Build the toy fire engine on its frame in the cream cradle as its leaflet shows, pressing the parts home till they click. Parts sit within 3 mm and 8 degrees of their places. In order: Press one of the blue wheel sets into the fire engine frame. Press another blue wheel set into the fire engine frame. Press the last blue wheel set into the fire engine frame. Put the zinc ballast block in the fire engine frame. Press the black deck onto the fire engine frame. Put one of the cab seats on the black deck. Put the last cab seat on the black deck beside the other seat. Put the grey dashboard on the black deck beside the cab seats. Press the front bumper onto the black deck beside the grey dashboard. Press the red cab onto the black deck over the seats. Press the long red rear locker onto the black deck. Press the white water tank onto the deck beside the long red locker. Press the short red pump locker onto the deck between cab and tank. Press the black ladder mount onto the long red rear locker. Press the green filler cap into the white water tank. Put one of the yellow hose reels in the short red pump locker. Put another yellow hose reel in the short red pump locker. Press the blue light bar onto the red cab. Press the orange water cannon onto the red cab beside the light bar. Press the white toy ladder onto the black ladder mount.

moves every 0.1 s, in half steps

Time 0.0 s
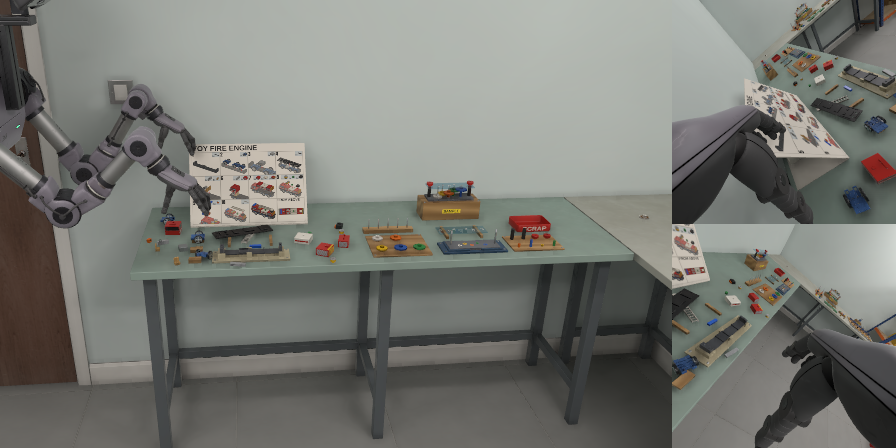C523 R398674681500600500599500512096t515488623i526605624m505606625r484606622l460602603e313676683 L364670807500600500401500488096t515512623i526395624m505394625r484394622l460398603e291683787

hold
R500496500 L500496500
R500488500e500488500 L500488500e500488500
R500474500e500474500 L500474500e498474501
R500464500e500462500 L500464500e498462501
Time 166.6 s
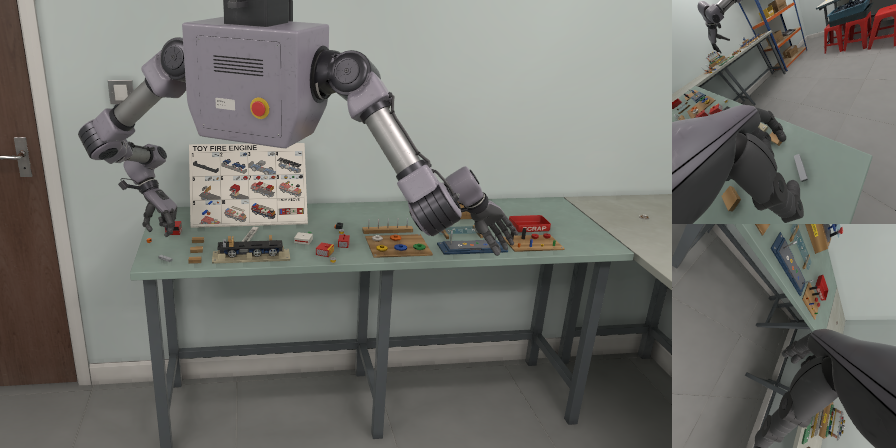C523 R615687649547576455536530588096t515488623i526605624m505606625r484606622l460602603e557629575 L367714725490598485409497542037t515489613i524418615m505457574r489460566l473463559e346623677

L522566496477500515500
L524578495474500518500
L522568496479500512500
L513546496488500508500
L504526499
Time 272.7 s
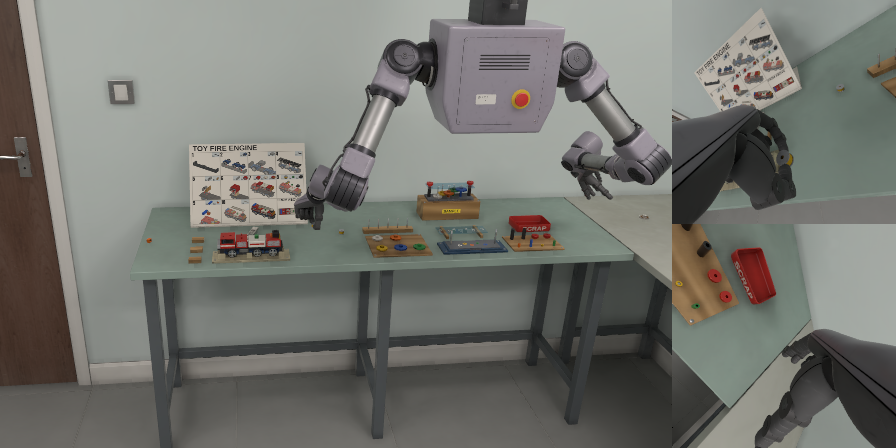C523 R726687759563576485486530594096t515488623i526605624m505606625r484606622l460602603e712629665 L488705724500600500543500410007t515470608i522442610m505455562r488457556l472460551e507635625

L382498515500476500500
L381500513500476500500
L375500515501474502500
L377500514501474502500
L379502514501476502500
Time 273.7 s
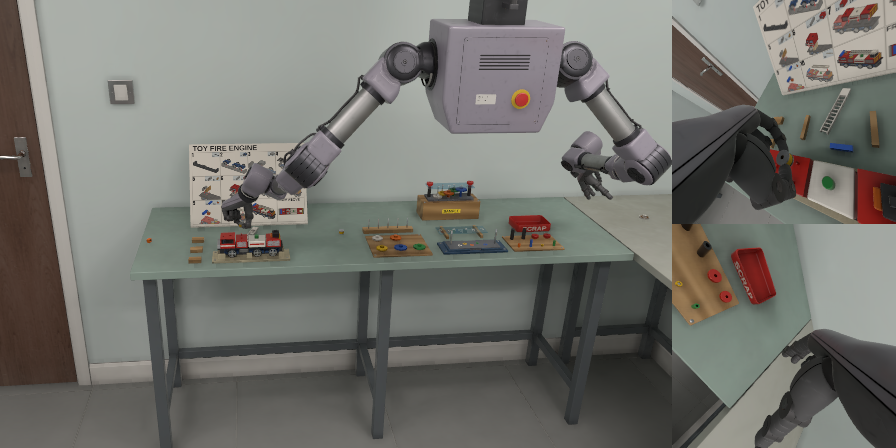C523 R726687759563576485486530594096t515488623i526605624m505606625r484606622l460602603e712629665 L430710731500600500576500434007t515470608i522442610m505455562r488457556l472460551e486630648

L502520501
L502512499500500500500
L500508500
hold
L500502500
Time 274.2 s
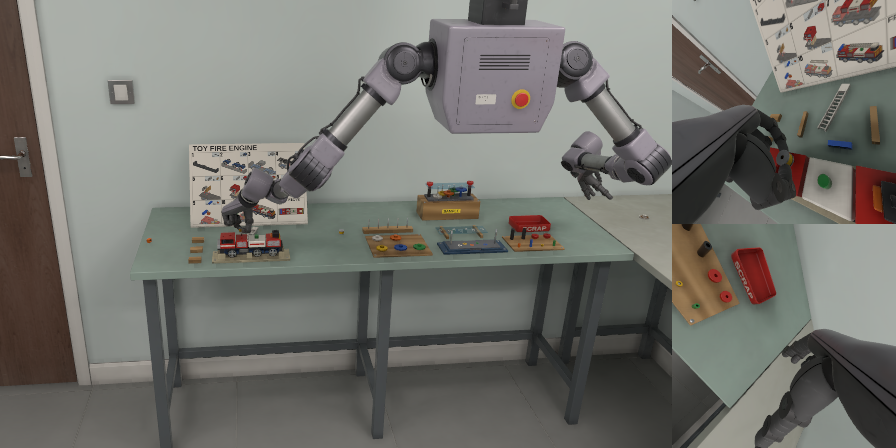C523 R726687759563576485486530594096t515488623i526605624m505606625r484606622l460602603e712629665 L430713731500600500576500435007t515470608i522442610m505455562r488457556l472460551e488633650

hold
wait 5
L499502502501500502500
L498504507502500501500
L498510507
L499516502
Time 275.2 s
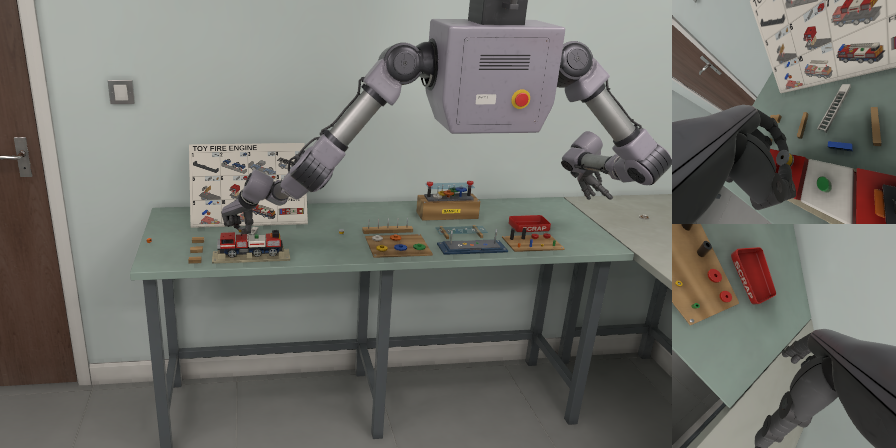C523 R726687759563576485486530594096t515488623i526605624m505606625r484606622l460602603e712629665 L429714732500600501576501435007t515470608i522442610m505455562r488457556l472460551e489634652

L500518500
L502514499t502493498l500499500
L500508500
hold
hold
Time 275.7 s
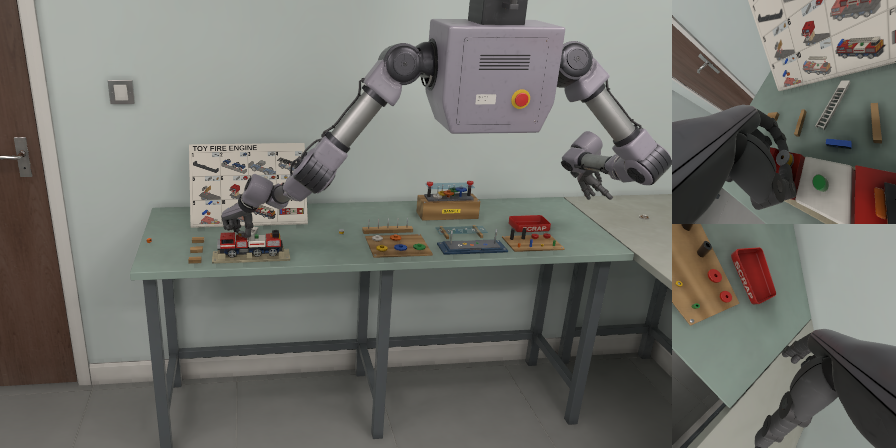C523 R726687759563576485486530594096t515488623i526605624m505606625r484606622l460602603e712629665 L429717732500600501576501435007t515470608i522442610m505455562r488457556l472460551e490635654

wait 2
Lt501496499i500504498
L502502499t500501500i500501500
Li500499500
Lt500501500
Lt500501500i500498500
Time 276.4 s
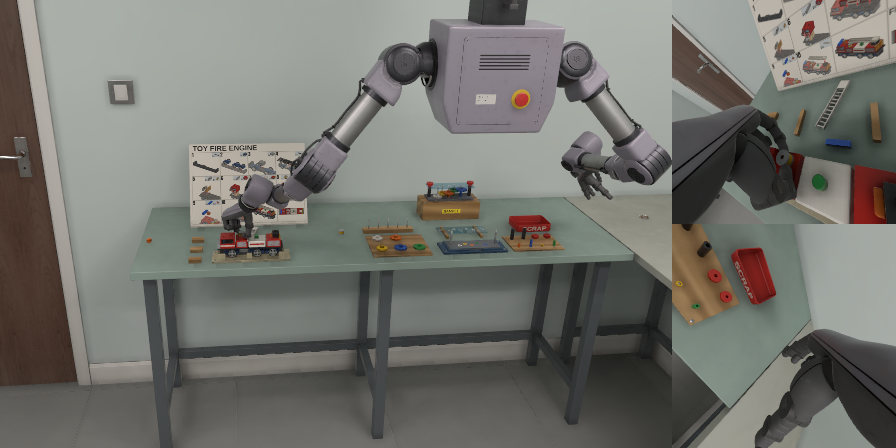C523 R726687759563576485486530594096t515488623i526605624m505606625r484606622l460602603e712629665 L430717732500600501576501435008t515471608i522441610m505455562r488457556l472459551e490635654

Lt500502500
Lt500505500i500496500
Lt500506500i500495500
hold
Li500497500
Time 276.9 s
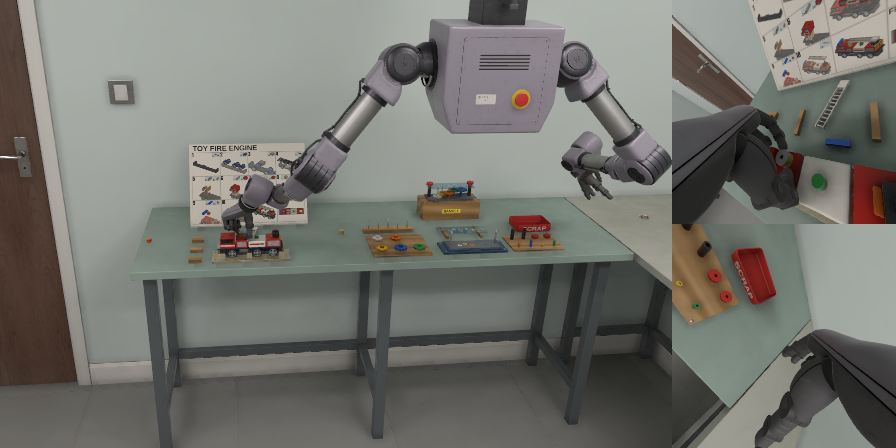C523 R726687759563576485486530594096t515488623i526605624m505606625r484606622l460602603e712629665 L430717732500600501576501435016t515477608i522436610m505455562r488457556l472459551e490635654

Lt500499500i500498500m500501511r500502510l501503509
Lt500497500i500499500m500501512
Lt501498500i500503499m500501509l501502507
Lt501496499i500506498m500500501r500500501l500500499
Lt501494498i500507497m500500497r500500497
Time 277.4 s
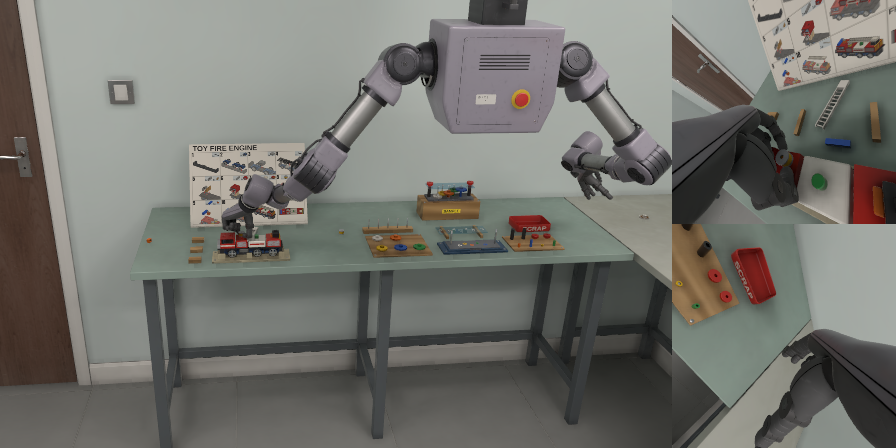C523 R726687759563576485486530594096t515488623i526605624m505606625r484606622l460602603e712629665 L430717732500600501576501435011t516473608i522438608m505457572r489459565l473462558e490635654

L502490499t501496499i500503498r500500497l500500498
L502472501t500501500i500497500m500501500r500501500l500500501
L520462513500508500500t500505502i501492502m500500503r500500503l500500502
L551462531500518500500t499506501i501491502m500500504l500500503
L580472548500528500500r500500502
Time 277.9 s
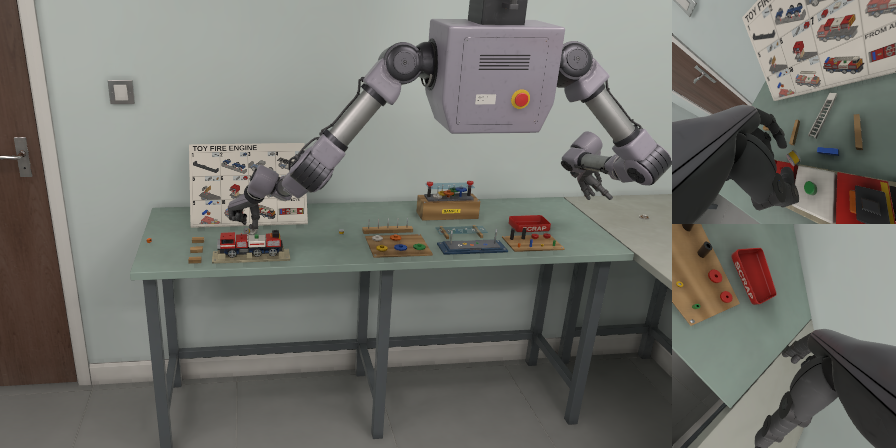C523 R726687759563576485486530594096t515488623i526605624m505606625r484606622l460602603e712629665 L437710736499600501570501428016t516476608i523432609m505457574r489460565l473462559e489633650

L601486561500536500500r500500501l500500501
L608496565499540498500
L614500569499542498500
L609500567500540500500
L614500569500542500500
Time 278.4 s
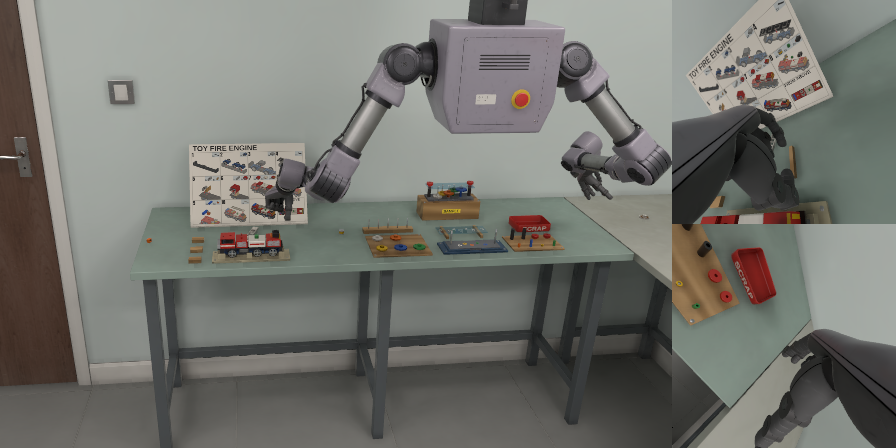C523 R726687759563576485487530594096t515488623i526605624m505606625r484606622l460602603e712630665 L466709753499600501539501408018t515477608i523430609m505457575r489460566l473462560e500642654

L611500566499540498500
L609500567499542498500
L609500567498542499500
L609500567498540501500
L608510565500540500500
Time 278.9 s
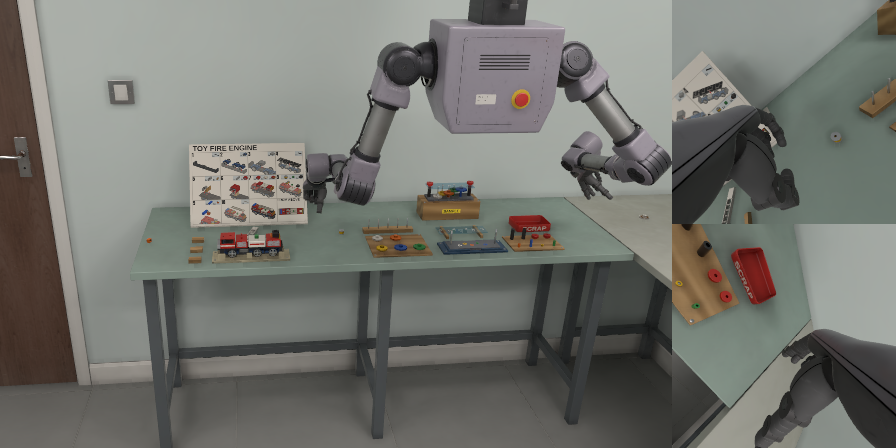C523 R726687759563576485487530594096t515488623i526605624m505606625r484606622l460602603e712630665 L495709771499600500503500400018t515477608i523430609m505457575r489460566l473462560e518650669

L603528562499538498500
L585554550499532498500
L556582534500520500500
L527584513500510500500
L507564504
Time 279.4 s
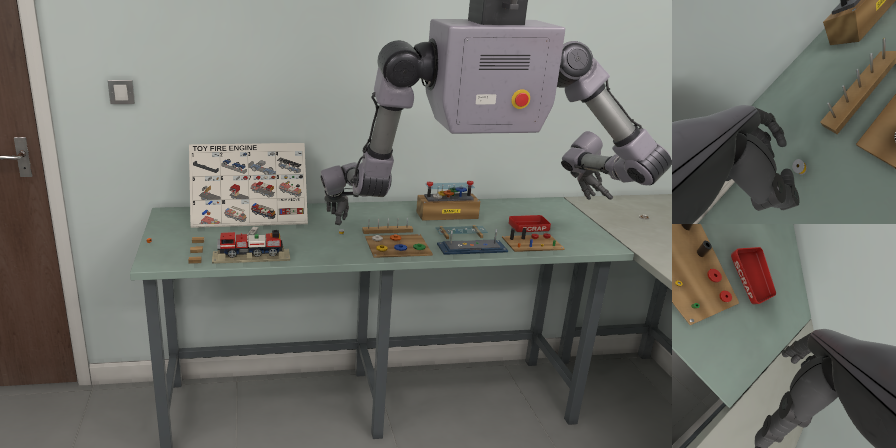C523 R726687759563576485487530594096t515488623i526605624m505606625r484606622l460602603e712629665 L512726781500600500482500402018t515477608i523430609m505457575r489460566l473462560e530651685

L498538501
L498522499
L499510498
hold
hold
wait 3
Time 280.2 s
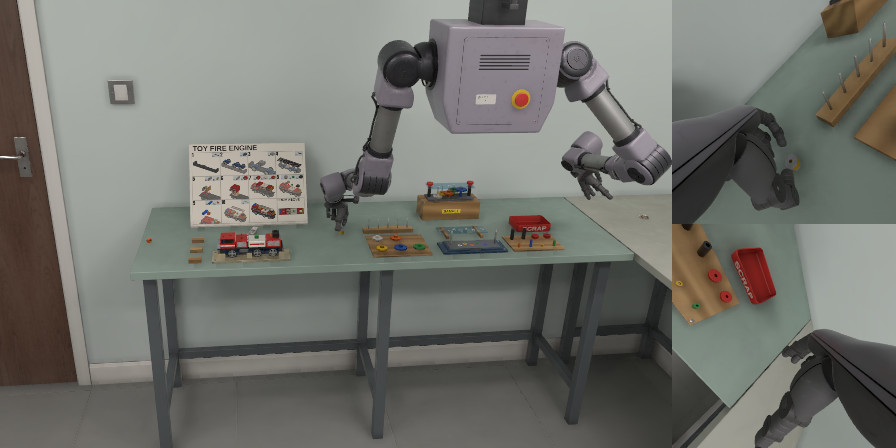C523 R726687759563576485486530594096t515488623i526605624m505606625r484606622l460602603e712629665 L511730781500600500482500402018t515477608i523430609m505457575r489460566l473462560e531650688

L499510498
L501520496
L501522498
L500520500
L500512500
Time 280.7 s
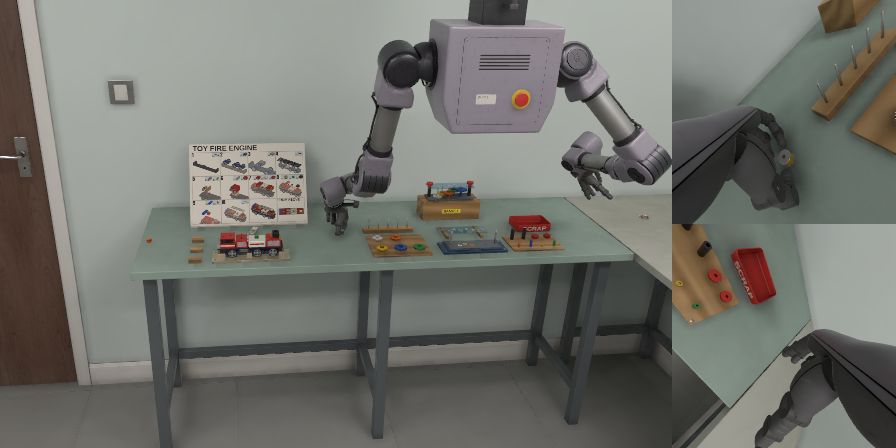C523 R726687759563576485486530594096t515488623i526605624m505606625r484606622l460602603e712629665 L511734780500600500482500402018t515477608i523430609m505457575r489460566l473462560e531650690

L500504500
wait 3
Lt500497500i500503500
Lt500495500i500505500
hold
Li499505500
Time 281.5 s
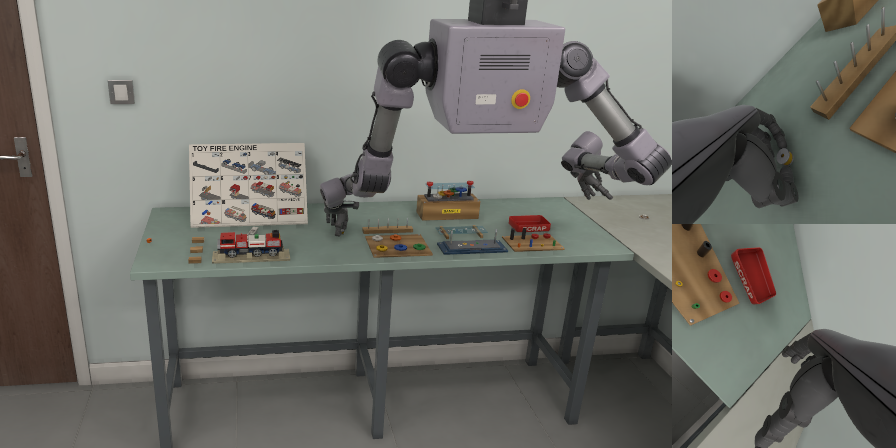C523 R726687759563576485486530594096t515488623i526605624m505606625r484606622l460602603e712629665 L511735780500600500482500402014t515474608i523434609m505457575r489460566l473462560e531650690

Li500505500
Lt500499500i500505500
Lt500498500i500505500
Lt500497500i500505500
Lt500501500i500501500
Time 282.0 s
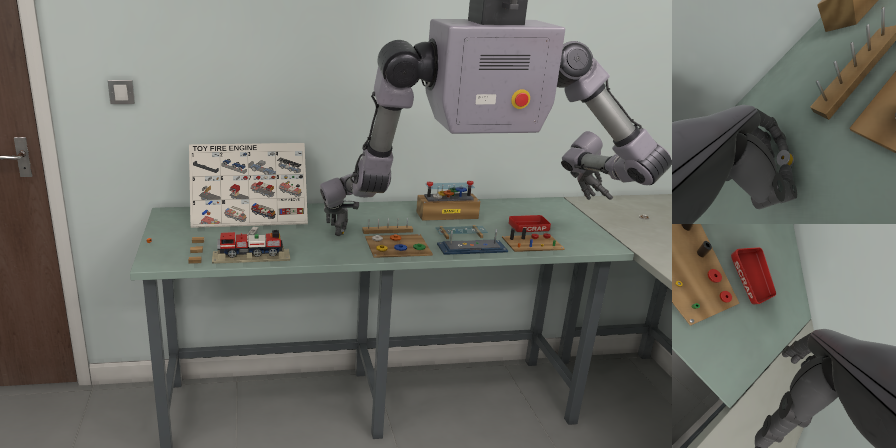C523 R726687759563576485486530594096t515488623i526605624m505606625r484606622l460602603e712629665 L511735780500600500482500402008t515471608i522440610m505457575r489460566l473462560e531650690

Lt501498499i500502498m500500499r500500499l500500499
Lt501495498i500504497m500500497r500500497l500500497
Lt501493498i500505497
Lm500500497r500500497
Lt501493498i500506498m500500497r500500497l500500498
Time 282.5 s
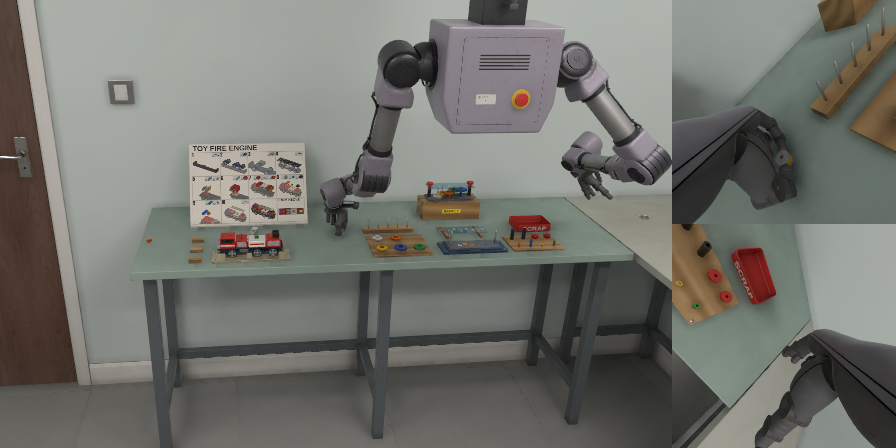C523 R726687759563576485486530594096t515488623i526605624m505606625r484606622l460602603e712629665 L511735780500600500482500402006t516470608i522441609m505457572r489460563l473462557e531650690

Lm500500497l500500498
Lm500500497r500500497l500500498
Li500507497m500500497r500499497l500500498
hold
L501494502m500500497r500499497l500499498
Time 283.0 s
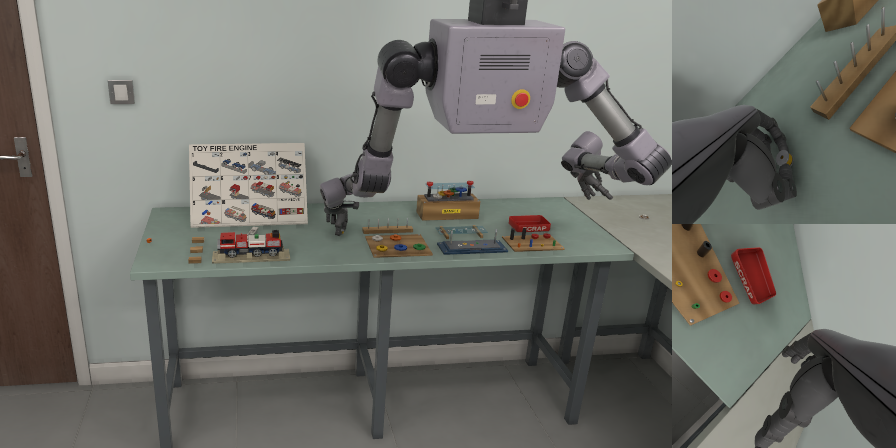C523 R726687759563576485486530594096t515488623i526605624m505606625r484606622l460602603e712629665 L511735780500600500482500402006t515470608i522442610m505457567r488459558l473462554e531650690

L500486500
L500468500t501493497m500500497r500499498l500499498
L500450500
L493428496500498500500
L480408489500494500500m500499499r500499500l500499499
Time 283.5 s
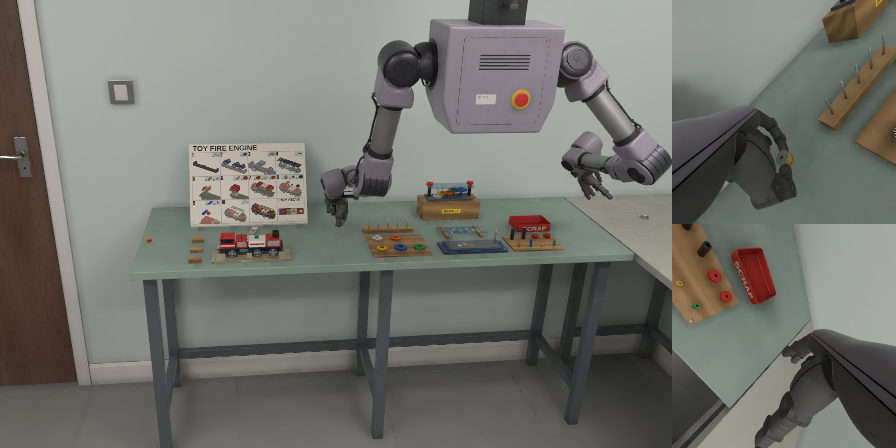C523 R726687759563576485487530594096t515488623i526605624m505606625r484606622l460602603e712629665 L511724780500600500483500402006t515470608i522442610m505457564r488458556l473461552e530651684

L455410473500484500500
L429434456500474500500
L406460442500466500500
L397484438500462500500
L394496437500462500500
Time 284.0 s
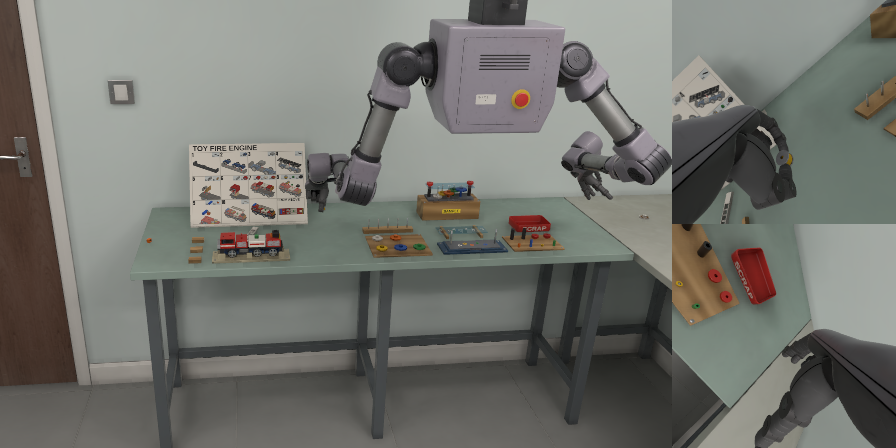C523 R726687759563576485486530594096t515488623i526605624m505606625r484606622l460602603e712629665 L492708768500600500507500400007t515470608i522442610m505456563r488457556l472460551e517650668

L394500437500462500500
L394500435500460500500
L396500436500460500500
L397500438501462502500
L395500439501462502500
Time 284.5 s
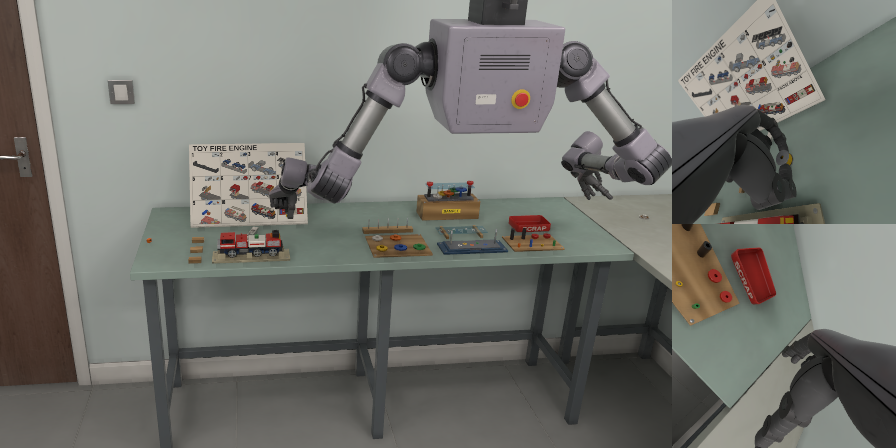C523 R726687759563576485486530594096t515488623i526605624m505606625r484606622l460602603e712629665 L464708751500600500542500409007t515470608i522442610m505456563r488457556l472460551e500642654

L394502435500460500500
L391500433500460500500
L399502439501462502500
L407508445501466502500
L430514458498474501500
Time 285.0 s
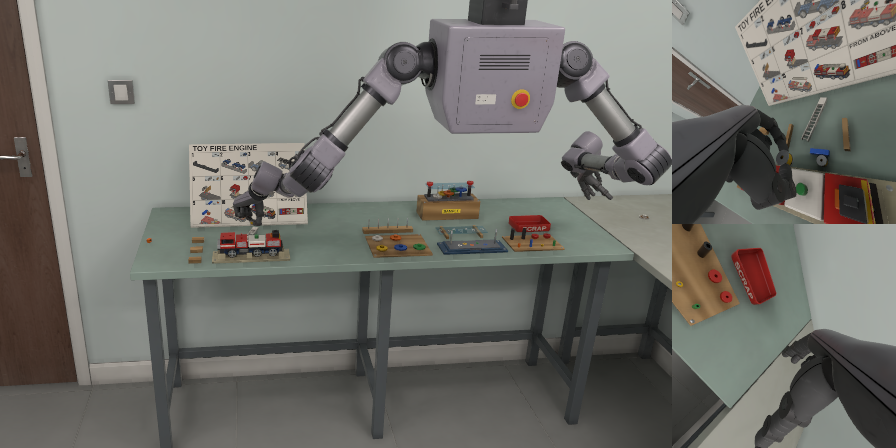C523 R726687759563576485486530594096t515488623i526605624m505606625r484606622l460602603e712629665 L436709735500600501570500429007t515470608i522442610m505456563r488457556l472460551e488632648

L459516474498484501500
L485516490
L495514497501498502500
L495510497501498502500
L498506499500498500500
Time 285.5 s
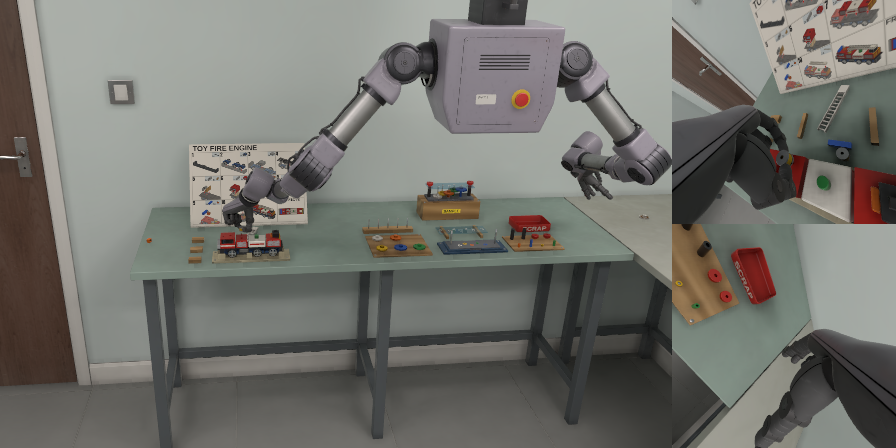C523 R726687759563576485486530594096t515488623i526605624m505606625r484606622l460602603e712629665 L430713731500600500576500434007t515470608i522442610m505456563r488457556l472460551e488633650

hold
hold
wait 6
L496502501
L495504504
L497510503
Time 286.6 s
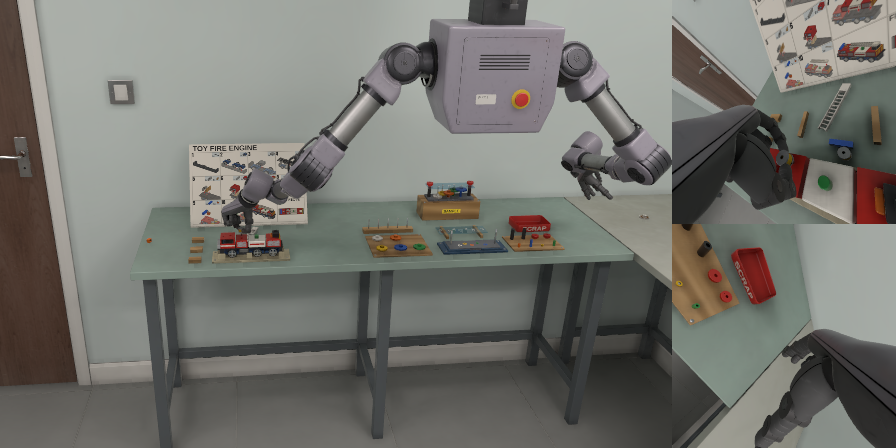C523 R726687759563576485486530594096t515488623i526605624m505606625r484606622l460602603e712629665 L430713731500600500576500435007t515470608i522442610m505456563r488457556l472460551e488633651

L501516502
L500518500
L500516500
hold
L500502500
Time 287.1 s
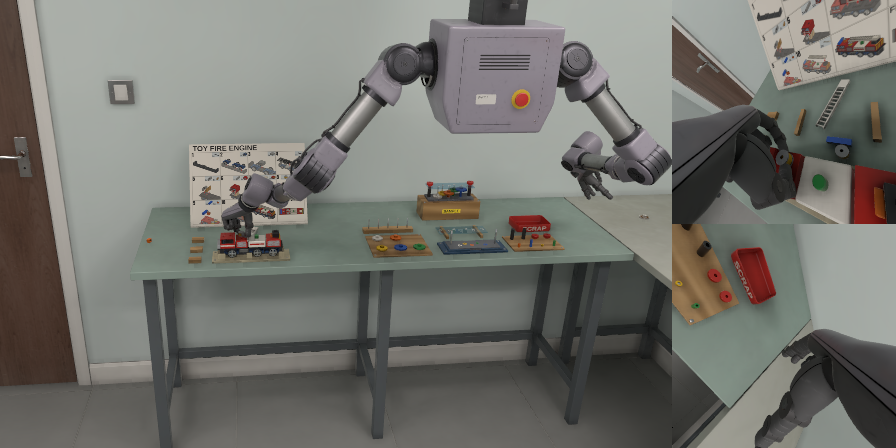C523 R726687759563576485486530594096t515488623i526605624m505606625r484606622l460602603e712629665 L429717732500600500576500435006t515470608i522442610m505456563r488457556l472460551e490635654

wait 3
Lt501496499i500504498
L501502498t500501500i500501500
Li500499500
hold
Lt500501500i500498500
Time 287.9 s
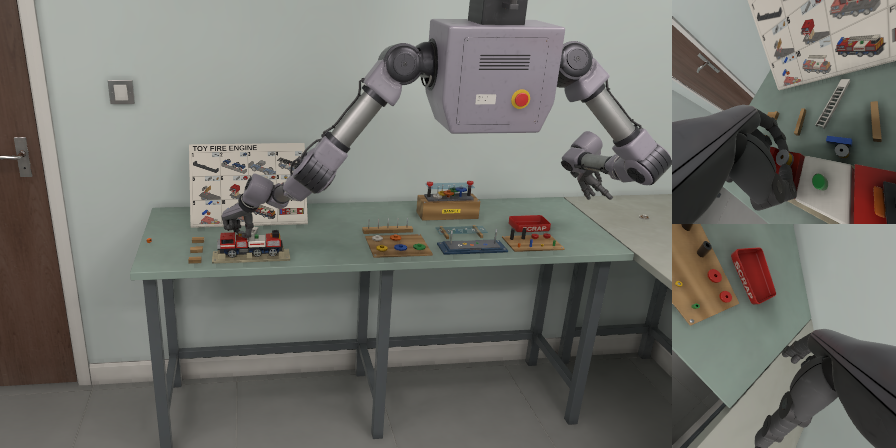C523 R726687759563576485486530594096t515488623i526605624m505606625r484606622l460602603e712629665 L430717731500600500576500435008t515471608i522441610m505456563r488457556l472460551e490635654

Lt500502500
L500500500t500506500i500494500m500500501
Lt500506500i501490500m500501505r500502504l500501504
Li501489500m500502507r500503506
Lt501501500m500501507r500503507l500501505
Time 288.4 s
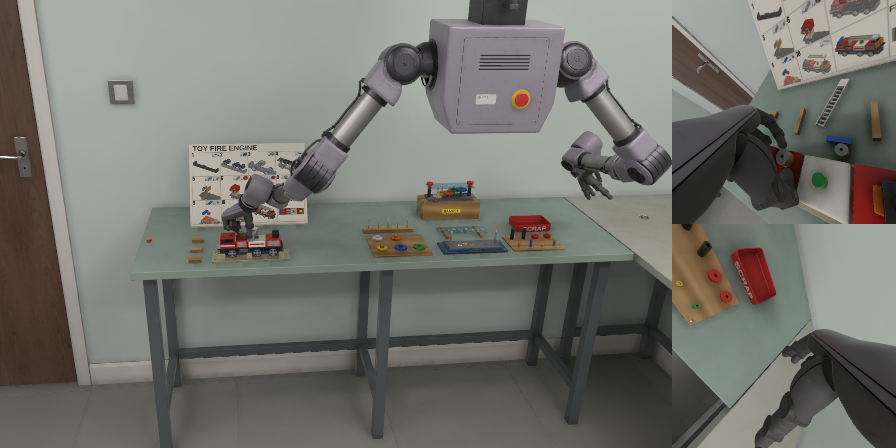C523 R726687759563576485486530594096t515488623i526605624m505606625r484606622l460602603e712629665 L430717731500600500576500435018t515477608i523431610m505457567r488459559l473461554e490635654

Lt500499500i500499500m500500506r500501506l500501505
Lt500498500i500503500m500499504r500500504
Lm500499503
Lr500500501l500500501
Lm500500501r500500501
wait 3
L502500499t500502500i500498500
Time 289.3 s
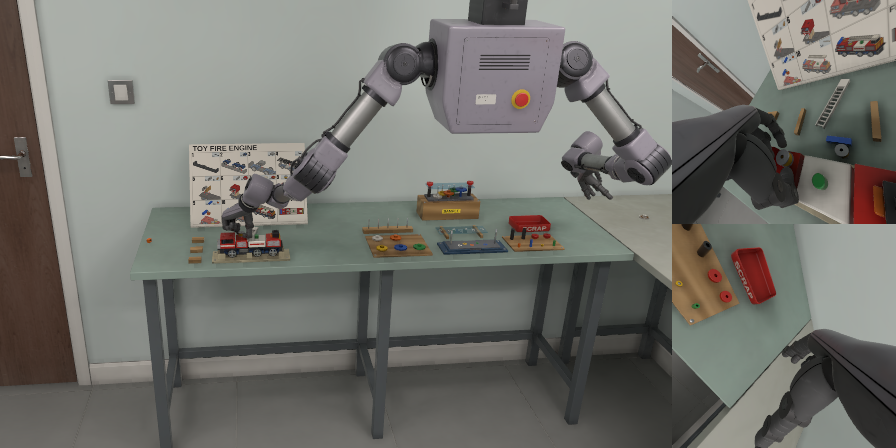C523 R726687759563576485486530594096t515488623i526605624m505606625r484606622l460602603e712629665 L430717731500600500576500435016t515475608i523432610m505456574r489460566l473462559e490635654

L503498497
L501494498
L500488500
L498482501
L499478498
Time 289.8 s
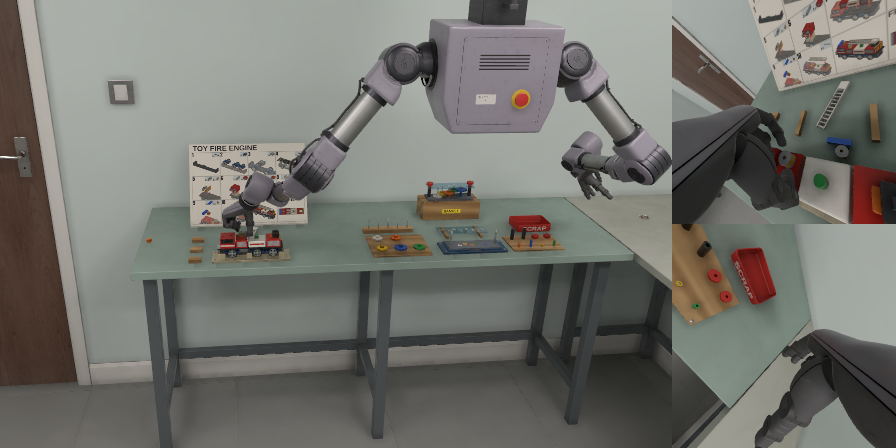C523 R726687759563576485486530594096t515488623i526605624m505606625r484606622l460602603e712629665 L430715731500600500576500435019t515477608i523430610m505456574r489460566l473462559e489634652

L502470499
L512462499500502500500
L541462490500508500500
L576468480500512500500
L603482475500516500500
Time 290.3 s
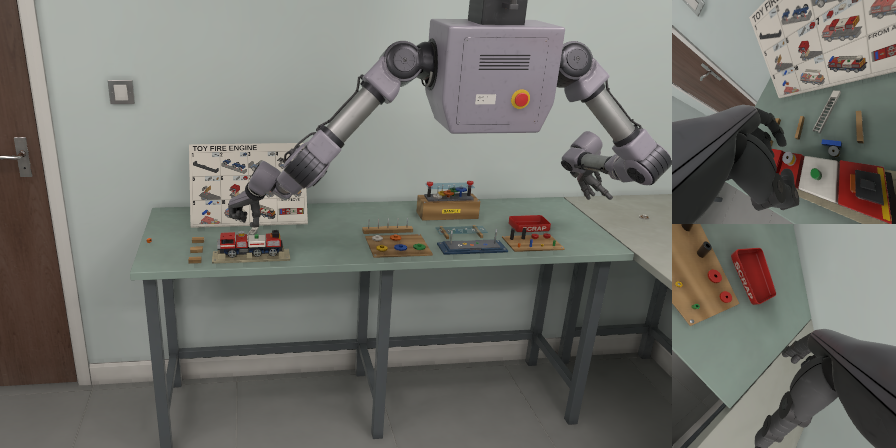C523 R726687759563576485486530594096t515488623i526605624m505606625r484606622l460602603e712629665 L436707730499600500573501432019t515477608i523430610m505456574r489460566l473462559e485628641

L617492473499520498500
L619500474499522498500
L621502472499522498500
L623502471499522498500
L623502471499522498500
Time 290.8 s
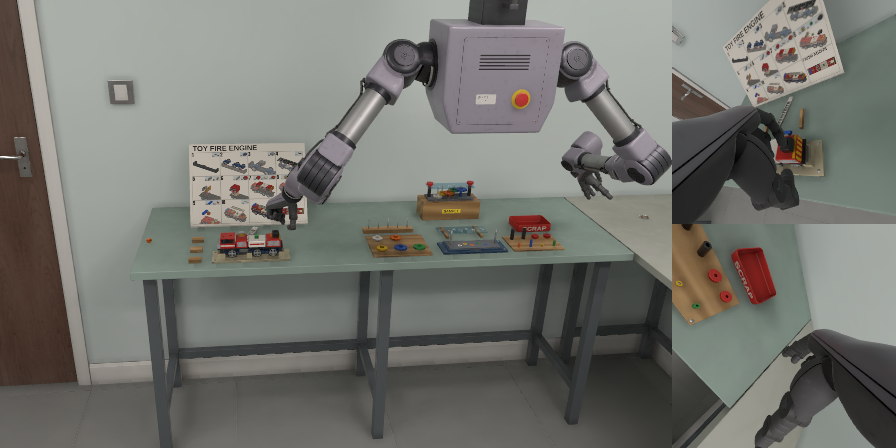C523 R726687759563576485487530594096t515488623i526605624m505606625r484606622l460602603e712629665 L470705722499600500559500419019t515477608i523430610m505456574r489460566l473462559e496628626

L623502473501522498500
L621502473501520498500
L621502472499520498500
L621502472499522498500
L609506475499520498500
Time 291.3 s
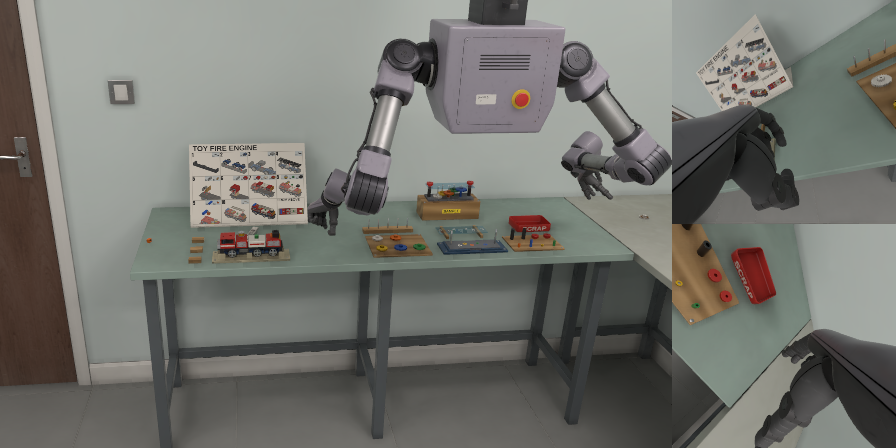C523 R726687759563576485487530594096t515488623i526605624m505606625r484606622l460602603e712629665 L499705715499600500544500410019t515477608i523430610m505456574r489460566l473462559e525635615

L600512478499518498500
L568522485499512498500
L537526491500506500500
L512518497
hold
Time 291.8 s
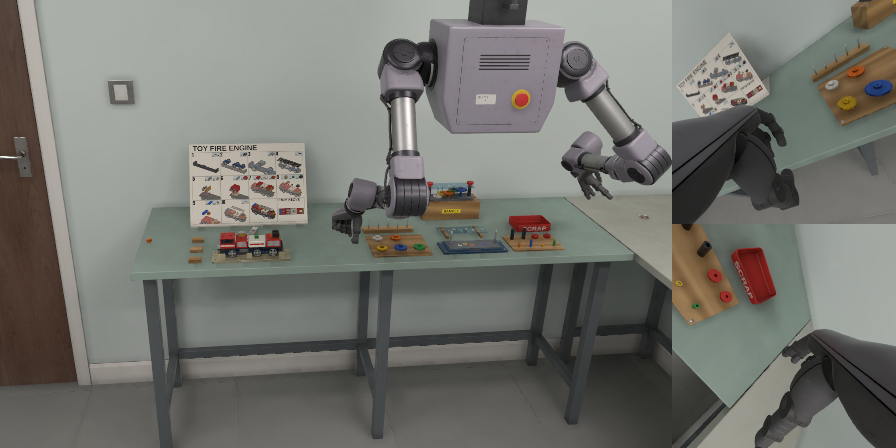C523 R726687759563576485487530594096t515488623i526605624m505606625r484606622l460602603e712629665 L518709711499600500534500406019t515477608i523430610m505456574r489460566l473462559e546637613

L500502500
hold
hold
B498503497
B494508492
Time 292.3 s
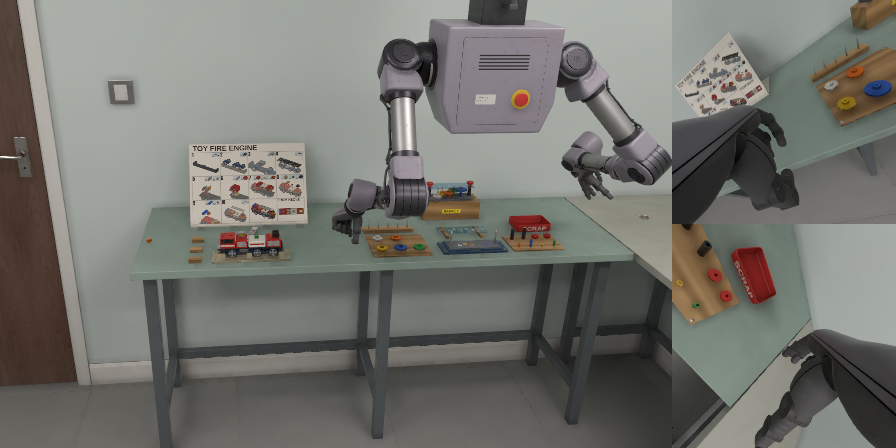C523 R726687758563576485487530595096t515488623i526605624m505606625r484606622l460602603e712629665 L517710711500600500533500406019t515477608i523430610m505456574r489460566l473462559e546637613

B490513487
B487518482
B483523476
B479528470
B476533466
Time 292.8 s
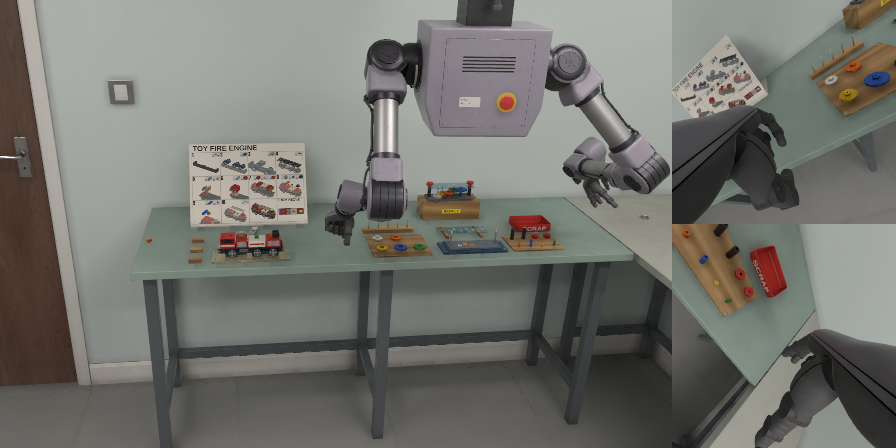C523 R723687737561576479495530595096t515488623i526605624m505606625r484606622l460602603e703629647 L511710707499600500525500403019t515477608i523430610m505456574r489460566l473462559e533637609

B473538461
B470542457
B468546453
B465550450
B464552448
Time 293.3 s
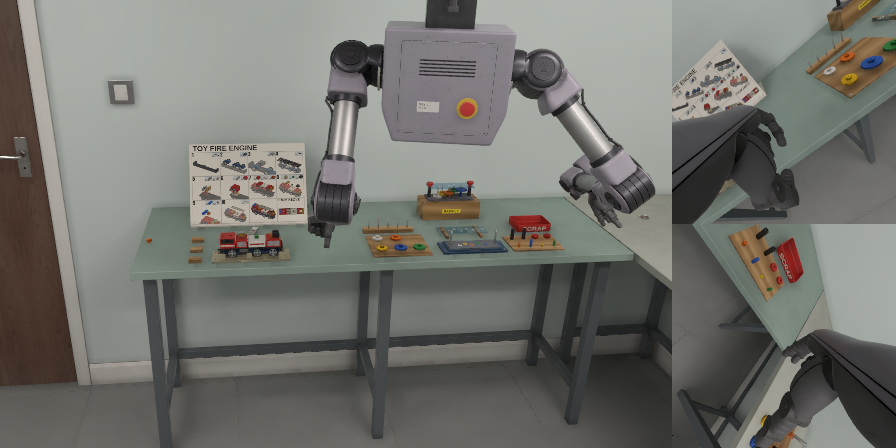C523 R713687700557576470510530595096t515488623i526605624m505606625r484606622l460602603e677629612 L499710703499600500510500401019t515477608i523430610m505456574r489460566l473462559e503637602

B462554445
B460558441
B459560439
B459560440
B458561438
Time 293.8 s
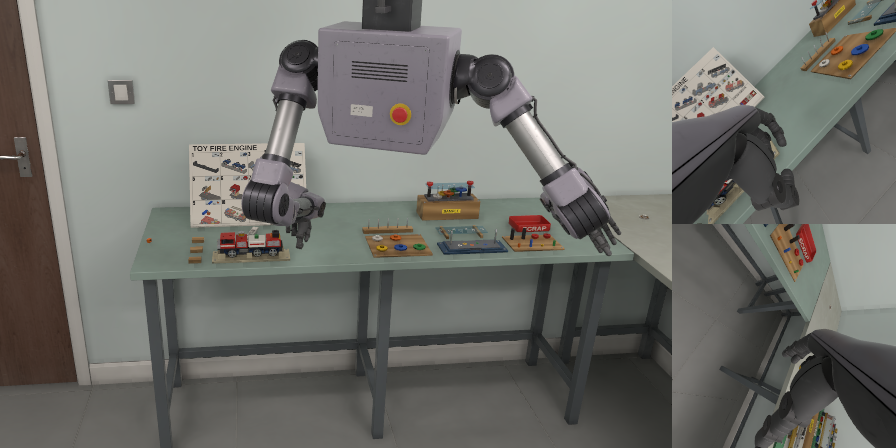C523 R686687647549576457532530590096t515488623i526605624m505606625r484606622l460602603e635629573 L479710701499600500486500401019t515477608i523430610m505456574r489460566l473462559e463637601

B459560439
B459560439
B458561438
B460559440
B460558441
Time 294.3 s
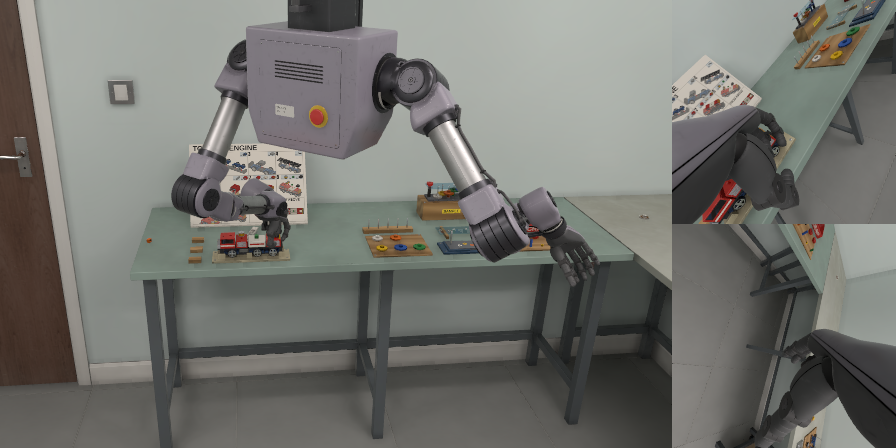C523 R649687603538576448551530580096t515488623i526605624m505606625r484606622l460602603e583629543 L460710703499600500464500407019t515477608i523430610m505456574r489460566l473462559e422637609

B462555445
B464553447
B466549450
B467546452
B471541458
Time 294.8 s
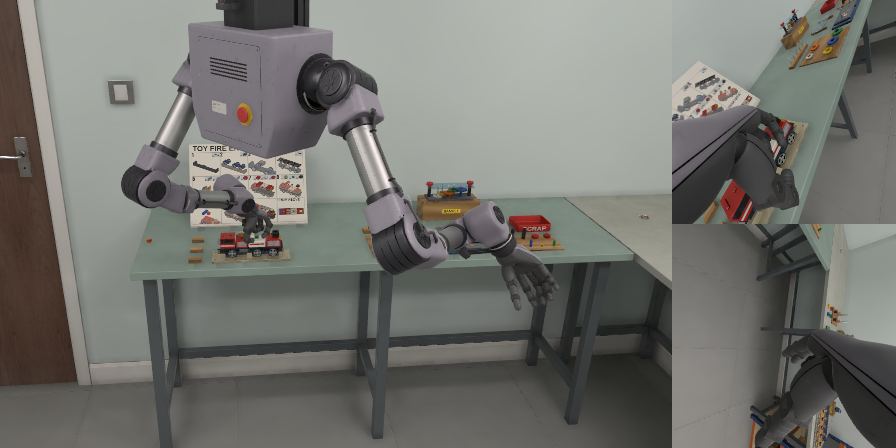C523 R612687574527576441566530569096t515488623i526605624m505606625r484606622l460602603e534629528 L444710708499600500447500415019t515477608i523430610m505456574r489460566l473462559e389637624

B474536463
B477532467
B480527472
B483523476
B487518481
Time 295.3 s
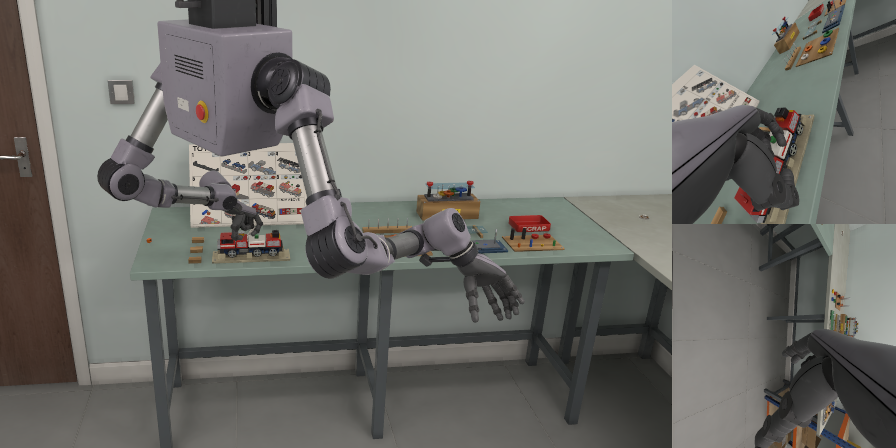C523 R588687561521576439573530562096t515488623i526605624m505606625r484606622l460602603e503629523 L436710712500600500438500421019t515477608i523430610m505456574r489460566l473462559e371637636

B490513486
B495507493
hold
hold
hold
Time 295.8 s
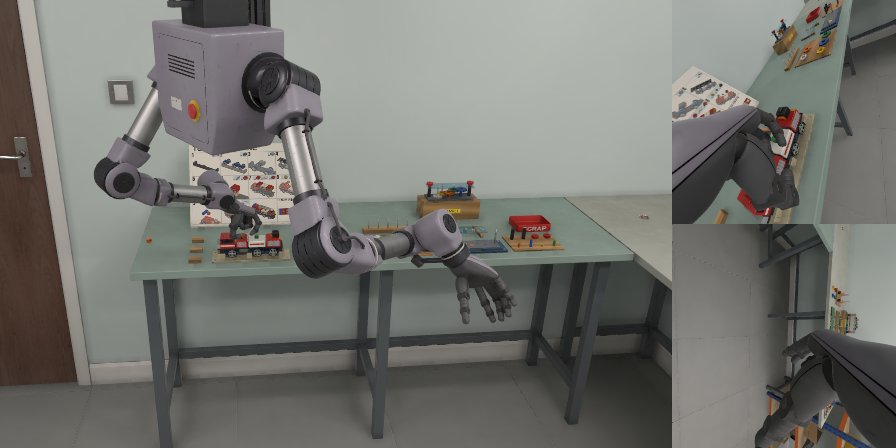C523 R584687559520576438574530560096t515488623i526605624m505606625r484606622l460602603e497629523 L435710713500600500437500423019t515477608i523430610m505456574r489460566l473462559e367637639

hold
hold
hold
L503496518500508500500
L507492540500520500500
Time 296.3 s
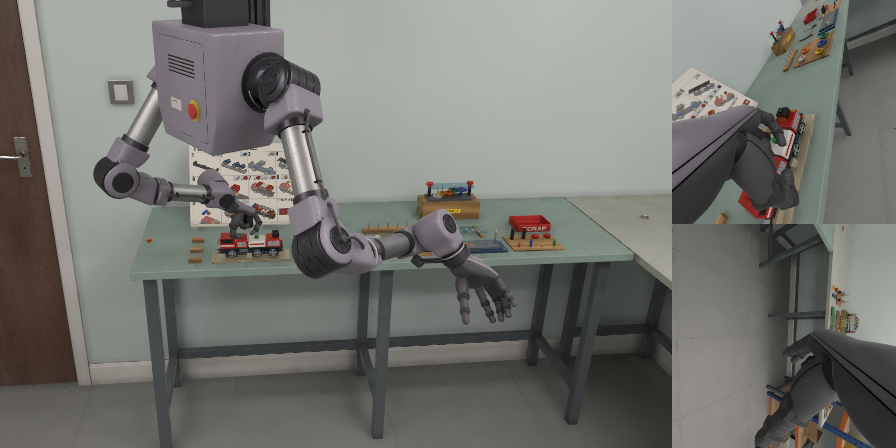C523 R584687559519576438574530560096t515488623i526605624m505606625r484606622l460602603e497629523 L436709715500600500434500425019t515477608i523430610m505456574r489460566l473462559e366637641

L515492575500534500500
L522500598500548500500
L524516614498554501500
L523536610498554501500
L517564580499538498500
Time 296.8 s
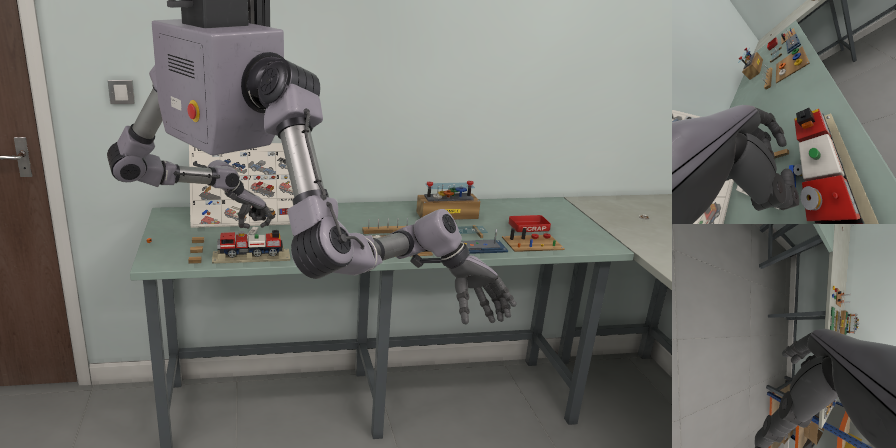C523 R584687560519576438574530560096t515488623i526605624m505606625r484606622l460602603e497629523 L441714742499600500408500461019t515477608i523430610m505456574r489460566l473462559e361639678

L511586545499522498500
L506578513499510498500
L502550501
L498528499
L499514498
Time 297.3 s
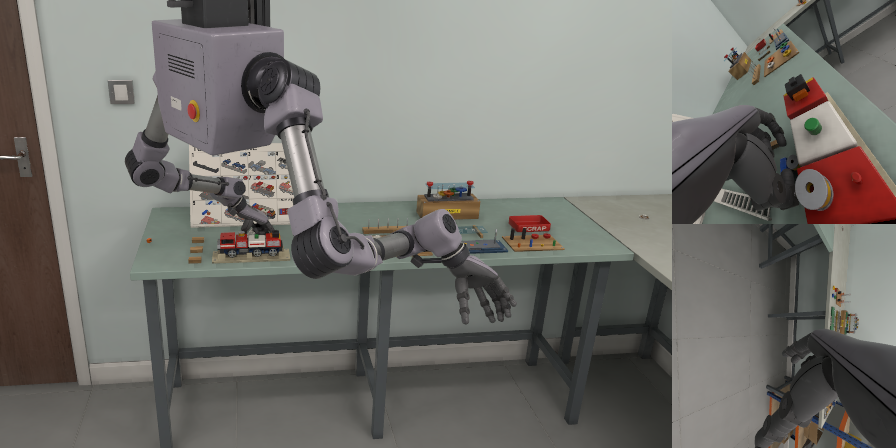C523 R584687559519576438574530560096t515488623i526605624m505606625r484606622l460602603e497629523 L442729745501600500406500467019t515477608i523430610m505456574r489460566l473462559e372644684

L499506498
hold
L500500500
hold
hold
